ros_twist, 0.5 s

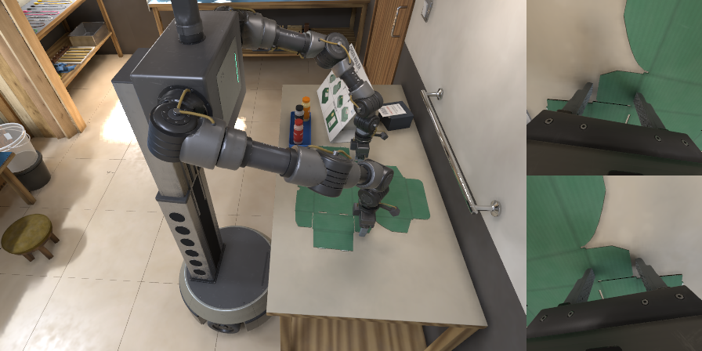R 568 -48 797, 0 11 -99, 1 -99 -11, 74. L 566 261 797, 0 -11 -99, 1 -99 11, 74. Base. Camera 368 -776 1821, -14 66 -74, 99 15 -5

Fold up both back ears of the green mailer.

right_twist: {linear: {x: 0.002, y: 0.021, z: 0.005}, angular: {x: -0.06, y: 0.00, z: 0.00}}
right_gripper: {position: 0.074}
left_twist: {linear: {x: 0.005, y: -0.031, z: 0.005}, angular: {x: 0.07, y: 0.00, z: 0.00}}
left_gripper: {position: 0.074}
cmd_vel: {linear: {x: 0.000, y: 0.000}, angular: {z: 0.000}}
